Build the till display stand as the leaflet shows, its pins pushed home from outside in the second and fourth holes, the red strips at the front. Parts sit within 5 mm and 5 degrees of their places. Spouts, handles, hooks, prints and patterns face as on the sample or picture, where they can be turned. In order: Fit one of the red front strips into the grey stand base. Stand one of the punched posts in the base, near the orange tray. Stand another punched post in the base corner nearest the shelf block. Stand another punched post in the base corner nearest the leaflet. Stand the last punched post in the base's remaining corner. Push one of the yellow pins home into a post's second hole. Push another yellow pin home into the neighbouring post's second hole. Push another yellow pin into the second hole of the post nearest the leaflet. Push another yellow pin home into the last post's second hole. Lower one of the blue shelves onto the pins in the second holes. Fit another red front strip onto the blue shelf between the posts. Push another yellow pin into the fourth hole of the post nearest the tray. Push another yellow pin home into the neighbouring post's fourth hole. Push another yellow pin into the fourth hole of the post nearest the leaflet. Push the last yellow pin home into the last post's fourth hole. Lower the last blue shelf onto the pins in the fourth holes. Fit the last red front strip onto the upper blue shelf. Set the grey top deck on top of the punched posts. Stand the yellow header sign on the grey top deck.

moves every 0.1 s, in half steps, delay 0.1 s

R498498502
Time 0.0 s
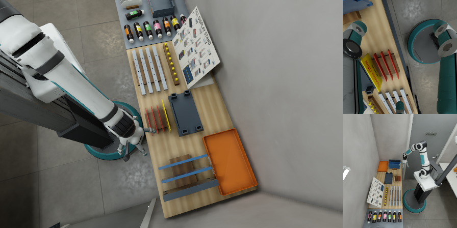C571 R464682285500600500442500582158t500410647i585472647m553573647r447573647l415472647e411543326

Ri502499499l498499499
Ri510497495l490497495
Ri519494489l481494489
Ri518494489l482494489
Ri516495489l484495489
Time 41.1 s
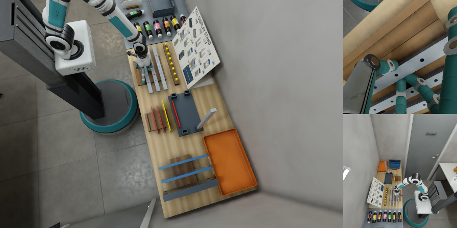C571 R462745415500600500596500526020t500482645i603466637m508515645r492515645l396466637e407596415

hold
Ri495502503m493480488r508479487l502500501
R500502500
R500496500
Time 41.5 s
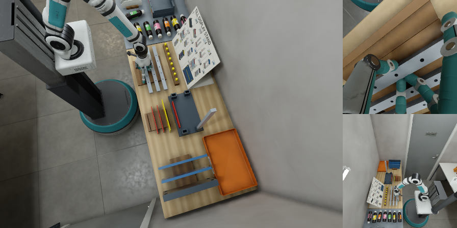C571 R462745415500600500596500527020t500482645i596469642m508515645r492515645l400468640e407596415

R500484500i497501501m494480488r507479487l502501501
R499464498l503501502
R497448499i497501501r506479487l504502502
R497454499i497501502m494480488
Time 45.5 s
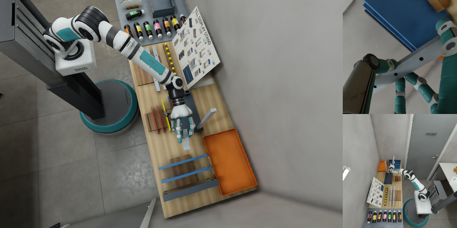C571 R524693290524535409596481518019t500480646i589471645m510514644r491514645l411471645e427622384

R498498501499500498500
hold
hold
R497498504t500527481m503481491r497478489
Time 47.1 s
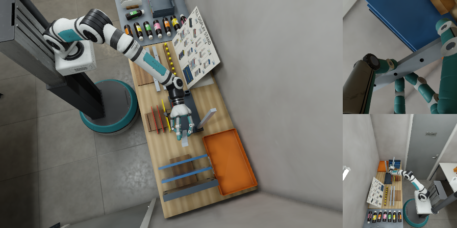C571 R524696292522524406597485519020t500480646i589471645m510514644r490513645l411471645e430626384

R511498546468496508500
R511500546471496509500
R508500541474498507500t500528481m506481493r496478490
R507502530481500503500
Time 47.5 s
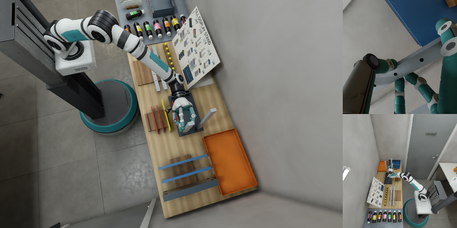C571 R527696302523505403597496523020t500480646i589471645m510514645r490513645l411471645e435630389

R505504518489500501500
R502502508
R500500504
hold
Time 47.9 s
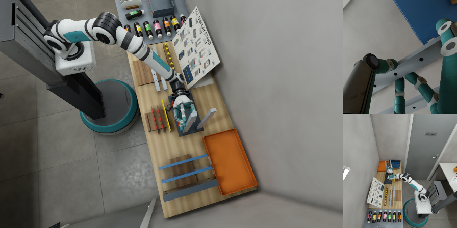C571 R528696305523498403597499523020t500480646i589471645m510513645r490513645l411471645e437634390

R496498502
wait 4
R496496502t500528480m506481492r495478489
hold
hold
hold
R498500501
R499506503
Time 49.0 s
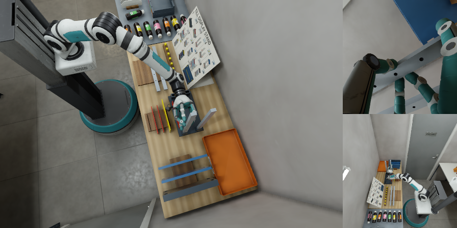C571 R528696306523498403597499524020t500480646i589471645m511513645r490513645l411471645e437634391

R499516503
R497522504
R499524503498498501500r494478490
R499522503t500522486m502487495r498484493
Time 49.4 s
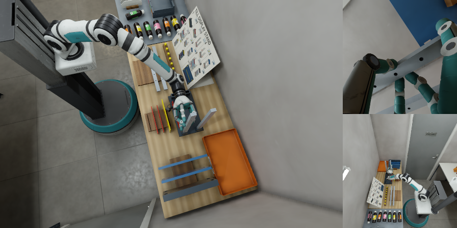C571 R528700306523498403597499523020t500480646i589471645m511513645r490513645l411471645e438636390

R498516501t500508496m501496499r500495498
R498504501t500499500m501500500r499500500
Rm501500500r499500500
R496500502m501500500r499500500
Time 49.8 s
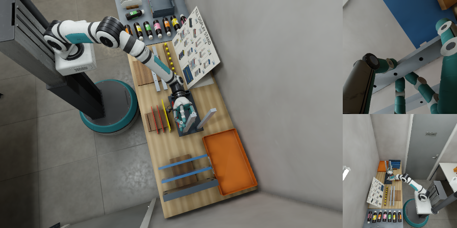C571 R528704306524498403597499524022t500478646i589471645m510514645r490514645l411471645e439639390

Rt500500499m501501500r499500500
Rt500498500i502499499m503503500r497503500l498499499
Rt500495500i509497496m506506500r494506500l491497495
Rt500494500i513496493m505506500r494507500l487496492
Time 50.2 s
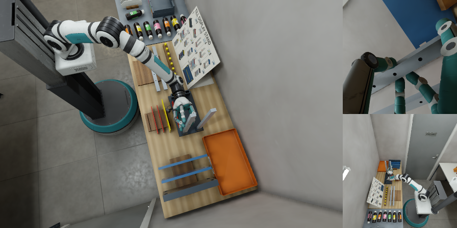C571 R528704306524498403597499524026t500476646i590471644m512516645r489516645l411471645e439639390

Rt500497500i513496492m503505501r497505501l485495490
Ri512496491l487496491
Ri511496491r500501501l491497493
Rl493497494
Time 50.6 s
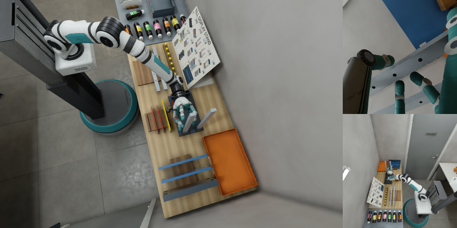C571 R528704306524498403597499524039t500472646i606466635m516522646r484522646l393466634e439639390

R496498509i505498496l495498496
R492498520
R490496532
R488494541504502503500t500501500r501499500
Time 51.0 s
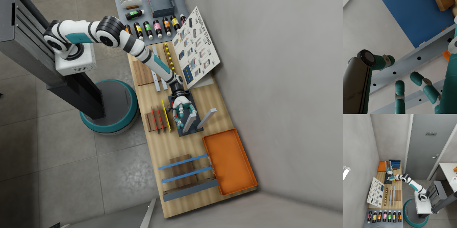C571 R528704309524498403597499524040t500472646i613463629m516522646r484523647l387463629e439637392

R485490540514502506500m499500500
R480484535524504507500t500505498i498501502m497496498r503495498l502501502
R477480533532504508500t500499500i500501500m500501500r500499500l500500499
R478484535537502510500t500503499i499500501m499498499r502497499l501500500
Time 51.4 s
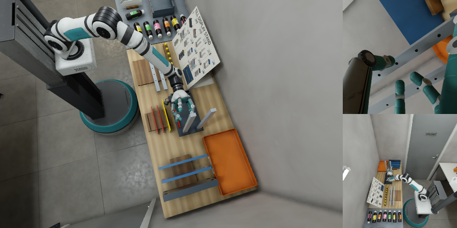C571 R525703316523508403597500523036t500474646i613463629m515521646r485521646l388463630e436630396

R477484537540502511500t500498501i501499499m501501501r499502501l499500499
R474484536540502511500t500501500m500499500r501499500
R471484536539502509500t500504498i498501502m498496499r503497498l502501502
R470488537539500509500t500499501i500500499m500500501r499501501l499500500
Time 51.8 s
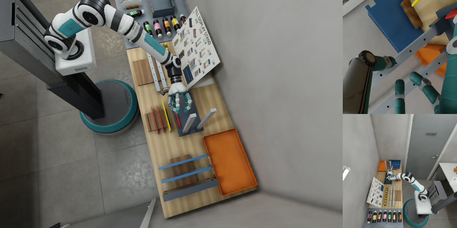C571 R520701324520536409598502522035t500474646i613463629m515521646r485520646l388463629e428616399

R463492538539498509500i501500499
R459494538538496507500t500497502
R462498534532496505500i501500499r499502500
R468502526524496503500
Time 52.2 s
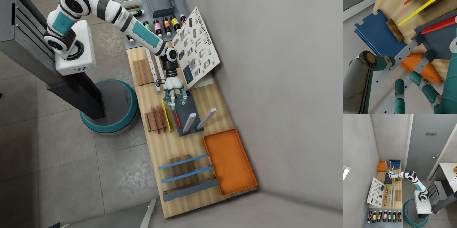C571 R513700333518561423597501524036t500473646i613463629m515520646r485520647l387464629e418606401

R482502514513498502500
R493500504
hold
hold
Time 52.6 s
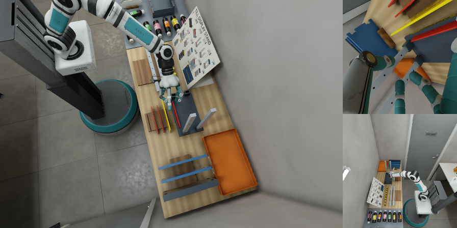C571 R509701337518570431597500526037t500473647i613464629m515521647r485522646l387463629e414602401

hold
hold
R497498499
R496498497
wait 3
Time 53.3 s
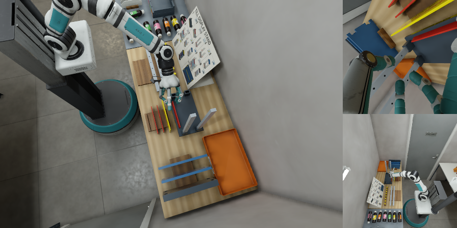C571 R508701337518570431597500526037t500473647i613464629m515521647r485522646l387463629e414602401

hold
B500503500
B500512500
B500525500
R497496506 B500539500
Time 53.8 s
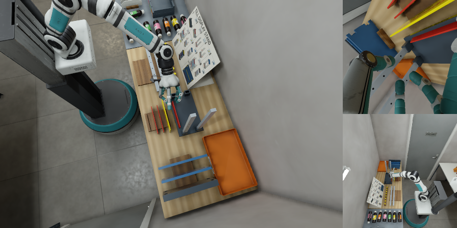C571 R508701339518570431597500525037t500473647i613464629m515521647r485522646l387463629e413602403

R498496508500500500500 B500550500
B501557500
B501561501
B500562501
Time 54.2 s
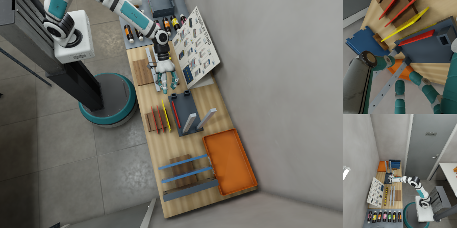C571 R502701361518570431597500526037t500473647i613464629m515521647r485522646l387463629e408602423

B500559500
B500554500
B500547500
B500537500
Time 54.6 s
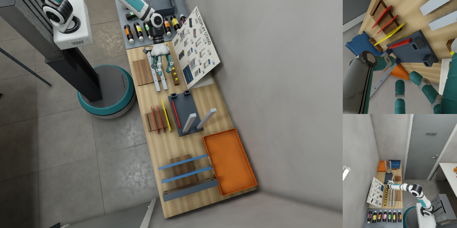C571 R495701386518570431597500526037t500473647i613464629m515521647r485522646l387463629e401602447

B501525500
R499500494 B500511501
hold
hold
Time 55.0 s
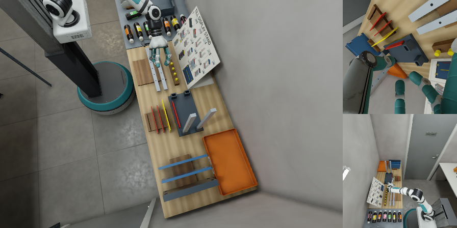C571 R493701395518570431597500526037t500473647i613464629m515521647r485522646l387463629e398602458

hold
hold
hold
hold
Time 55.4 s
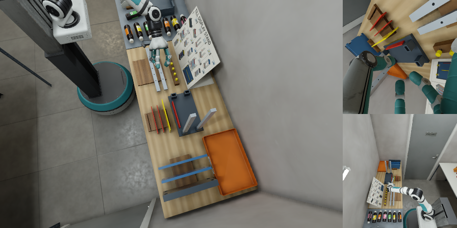C571 R493701394518570431597500526037t500473647i613464629m515521647r485522646l387463629e398602458

hold
R493510508508500502500
R484524517516500505500
R479536525524500507500
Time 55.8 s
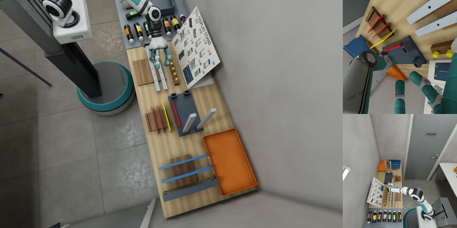C571 R492703396517573434597501526037t500473647i613464629m515521647r485522646l387463629e398602458

R475546529532500508500
R472550533534500509500
R470552534534500509500
R472552533534500509500
